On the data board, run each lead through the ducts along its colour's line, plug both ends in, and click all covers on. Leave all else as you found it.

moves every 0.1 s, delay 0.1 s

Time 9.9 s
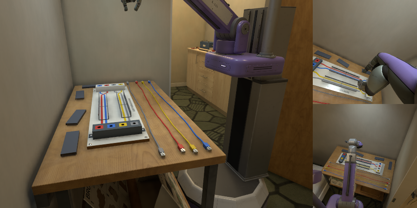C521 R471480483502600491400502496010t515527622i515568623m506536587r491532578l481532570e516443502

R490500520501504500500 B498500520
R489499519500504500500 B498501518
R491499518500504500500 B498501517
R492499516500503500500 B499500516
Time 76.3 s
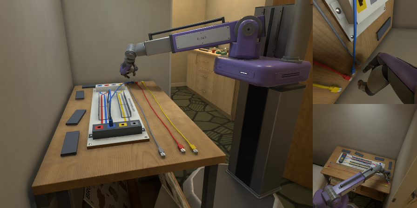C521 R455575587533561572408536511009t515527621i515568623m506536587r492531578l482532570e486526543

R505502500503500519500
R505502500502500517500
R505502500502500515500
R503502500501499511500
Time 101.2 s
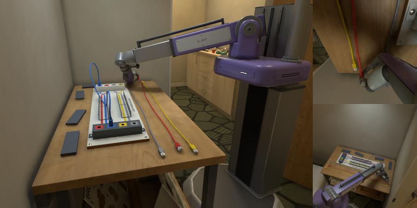C521 R464578590543516589476597494000t515537622i516560622m507533570r492529565l483531557e470536542

R499498497500500502500t502513495i502489497r500500498
R498496494499500504500t501506498i501495499r500500499
R497495492498500506500t500499500i500501500r500500501
R496494492498500508500r500500501
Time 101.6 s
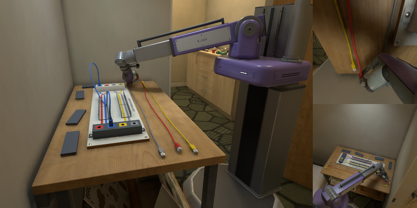C521 R464577588542518589473596493000t515536622i516561622m507533570r492529564l483531557e470535541

R497494494498500511500t500499500
R498495497497500515500i500501500r500500499
R500495500495500517500t500498500i499502500r500500499
R500495502495500518500t500494500i499506501m500500503r500500502l500500502
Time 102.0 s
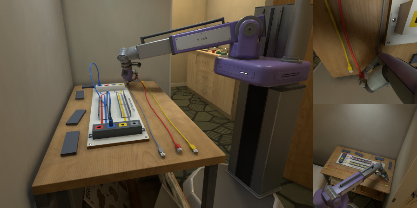C521 R462576586538529588456589489000t515535622i516562622m507533570r492529565l483531557e474530540

R500496503495500519500t500493500i499507501m500500507r499500503l500499505
R500496503496500519500i500505501m500502511r499502509l499500509
R501496503496500519500i500501500m500502507l500500505
R501497503495499519500m500501504r500502506l500500506
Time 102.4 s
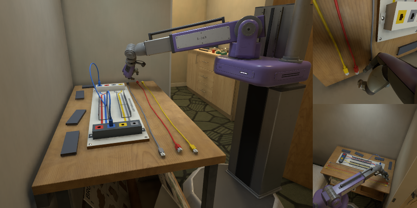C521 R462575587529544585435574484008t515528622i515569623m507533578r492529571l482531563e485526543

R501498503495499519500m500501503r500501503l500500505
R502498503495500519500r500501503l500501506
R502499502495500519500m500501503l500502504
R503499502496500519500m499501503r500500502l500501502
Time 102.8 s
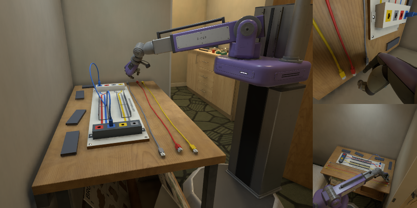C521 R461575588515556581417552479009t515528622i515568623m507535582r492531577l482531569e496524546

R503500501496500519500m499501503l500501501
R504501501495499518500m500501503
R505502501495499519500
R506502501496500519500m500501502l500500501
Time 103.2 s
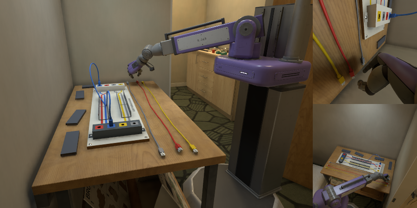C521 R462575589498564577407527476009t515528622i515568623m506536586r492531579l482532570e508527548

R505503501496500516500
R504502501497500514500
R503501501498500510500
R502500500499500506500
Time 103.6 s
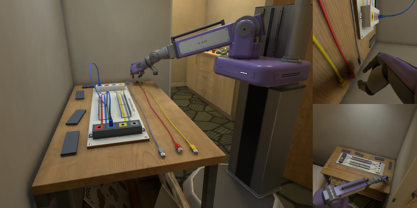C521 R463576589484565574403504476010t515528622i515568623m506537587r492531579l482532571e517532549

hold
hold
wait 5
Rt500502500i500498500
Rt500505499i500497500m500499499r500500498l501500499
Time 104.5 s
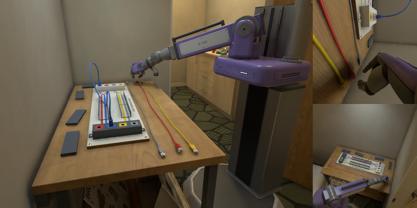C521 R463576589482565573403500476010t515528622i515568623m506537587r492531579l482532571e519533550

Rt500501500i499500500m500499500r500500499l500501500
Rt500502500i500499500
Rt500499500m500501500l500500501
Rt500499500m500501500
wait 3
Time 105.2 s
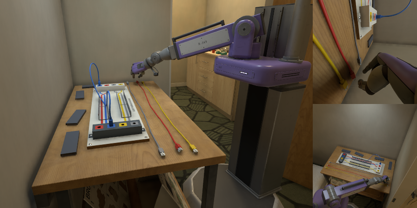C521 R463576589482565573403500476007t515529622i515565623m506537587r492531578l482532571e519533550

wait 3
R501505501499497500500
R502510501499495501500
R502513502500494501500
R502515502500495500500
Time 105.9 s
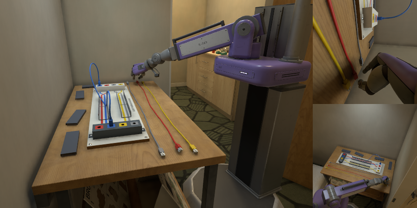C521 R464579589478566572404499471007t515529622i515565623m506537587r492531578l482532571e520534551

R502514502500497500500
R501511500500498500500
R500506500
R500502500
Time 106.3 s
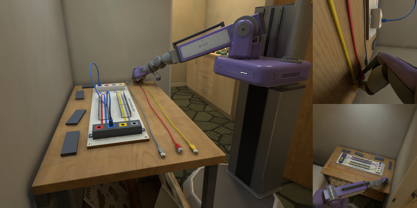C521 R464585590475566571406500467007t514529622i515565623m506537587r492531578l482532571e522539553

hold
hold
hold
Rt500503500i500496499
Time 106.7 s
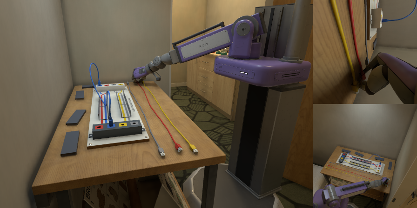C521 R464585590475566571406500467007t515529622i515565623m506537587r492531578l482532571e521540553

Rt500504500i501495499
Ri500497499
Rt500504500i500502500
Rt500504500i499508501
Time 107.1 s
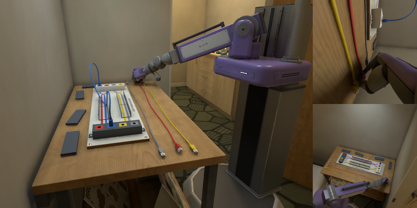C521 R464585590475566571406500467002t515532622i516562622m506537587r492531578l482532571e521540553

Rt500504500i499508501
Rt500504500
Rt500504500
Rt500504500
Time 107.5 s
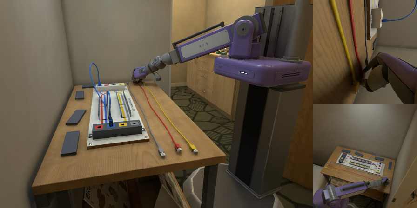C521 R464585590475566571406500467001t515537622i515570623m506537587r492531578l482532571e521540553

Ri500501500
Rt500503500
Rt500503500i500501500
Rt500504500i500501500
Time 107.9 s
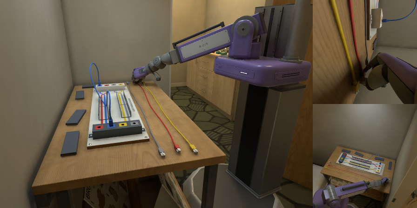C521 R464585590475566571406500467000t515540622i515570623m506537587r492531578l482532571e521540553

Ri500502500
Rt500502499i500498500m500499499l501500500
Rt500504498i500496500m500498496r500499496l501500497
Rt500503499i500499500m500499500r499500500l500501500
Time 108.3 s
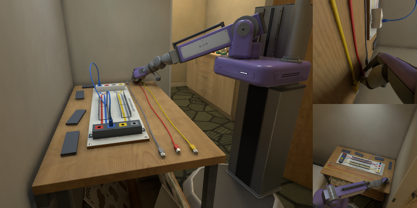C521 R464585590475566571406500467000t515541622i515570623m506537587r492531578l482532570e521540553

Ri500497500
Ri500496500
hold
Ri500498500l501500501
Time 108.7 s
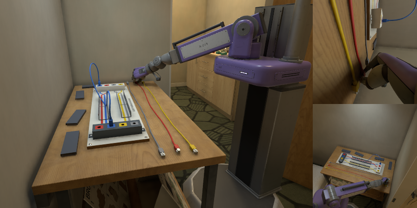C521 R464585590475566571406500467000t515541622i515567623m506537587r491531578l481533570e521540553

Rt500506497i501495499m500499499r500500499l501500500
Rt501512495i502490498m500498496r501499496l501499497
Rt501516493i502485497l502499496
Rm500498496r500499496
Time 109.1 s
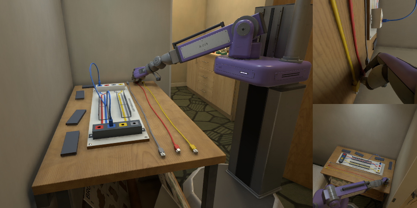C521 R464585590475566571406500467000t516541622i516565623m506537586r491531577l482532569e521540553

Rm500498496r500499496l502500496
Rm501498496r500499496l501499496
Rt502516493m501498496r500499496
Rm501498496r500499496l501499496
R500499499500500499500m500498496r500499496l501500496
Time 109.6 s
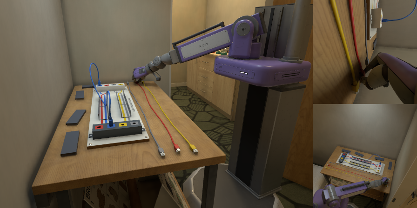C521 R464585590475566571406500467000t516541622i515564622m507536582r492530572l483531563e521540553

R500497499501500496500
R500495499503500492500m500499496r500499496l501500497
R500493500504500488500
R500491501505499485500m500499496r500500496l500500498
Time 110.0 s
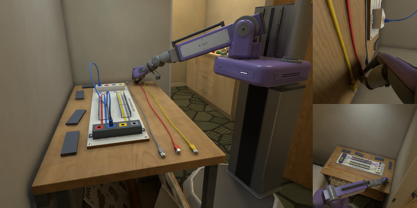C521 R464584590480566573406508467000t516541622i515564622m506535580r492528568l484531558e520538553

R501491501506499483500m500499496
R500492501506497483500
R500494501506496483500m500499496r500500497
R500496501506494483500m500499496
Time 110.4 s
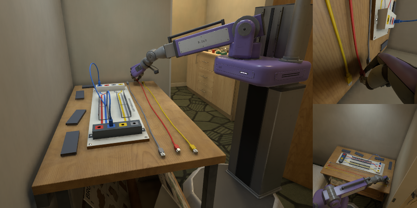C521 R464580590493563577412532466000t516541622i515564622m506534576r492528565l483531557e513531552

R500496500506494483500
R499496500505494483500t501515493m501499496
R500497500505494483500
R499497501505494482500
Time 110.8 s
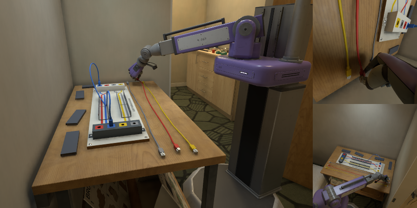C521 R465579591501557582426555462000t516541622i515564622m507533572r492528564l483531556e506527551

R500497500505494482500
R500497500505494483500
R500497500505494484500
R499497501505494483500
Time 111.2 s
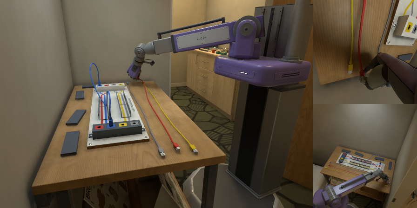C521 R465578591506550586445574461000t516541622i515564622m507533571r492528564l483531556e497525550

R500497501506494482500
R500497500506494483500
R500497500505494484500
R500497501505495484500
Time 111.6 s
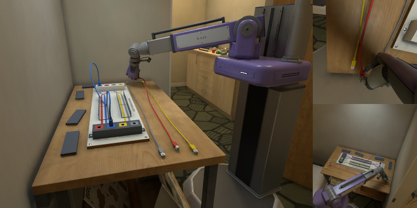C521 R465576592509541591469588464000t516541622i515564622m507533571r492528564l483531556e489525548

R501497501505495483500
R501497500506494482500
R500497500505494483500
R500497500505494483500
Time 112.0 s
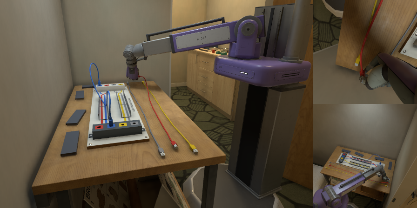C521 R465575592510531595494595469000t516541622i515564622m507533571r492528564l483531556e482527546

R501497500505494483500
R501497501506494483500
R501497501506494483500
R501499500505497489500
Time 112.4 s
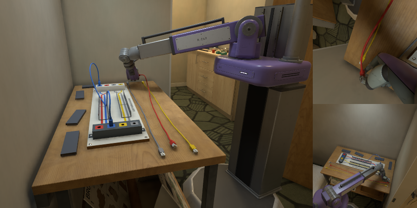C521 R465574593508521597520595477000t516541622i515564622m507533571r492528564l483531556e476531543

R500501499504503499500
R500503499504508507500
R499504498504510512500
R499505498504511514500
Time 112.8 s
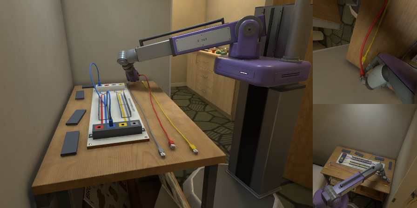C521 R465574592513515598519596482000t516541622i515564622m507533571r492528564l483531556e473534542

R500505498503511515500
R500504499503511515500
R500504498503511515500
R500504498503510514500
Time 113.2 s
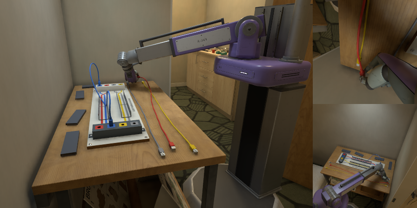C521 R465576592526515596496599486000t516541622i515564622m507533571r492528564l483531556e473535542

R500504498503509512500
R500502499502507509500
R500501500501504506500
R500500500501502503500
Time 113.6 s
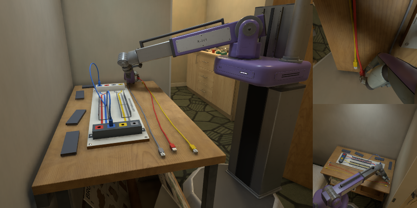C521 R465578591535516592479597491000t516541622i515564622m507533571r492528564l483531556e473536541

hold
hold
hold
R500498497499500502500t501507497i501494499r500500499
R499496494498500505500t500499500i500499500r500501500
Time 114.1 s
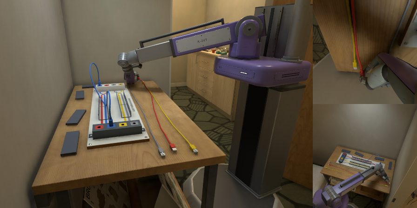C521 R465578591535516592477597492000t516541622i515564622m507533571r492528564l483531556e473536541

R498495491498500507500i500501500r499500500
R497495491497500508500r500500499
R497494494496500510500t500500499i500501500r500500499
R498494498495500514500t500499500i500501500
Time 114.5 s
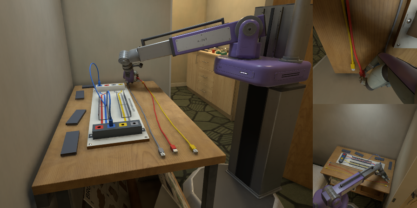C521 R464577588534522592469594489000t516539622i515566623m507533571r492528565l483531556e476533540

R499495501495500517500t500495500i500505500m500500501r500500501l500500501
R500496503494500518500t500488500i500508500m499502505r499501506l500500502
R500496503494500518500i500506500m499501510l500500508
R500496503494500518500i500502500m499500509l500500506
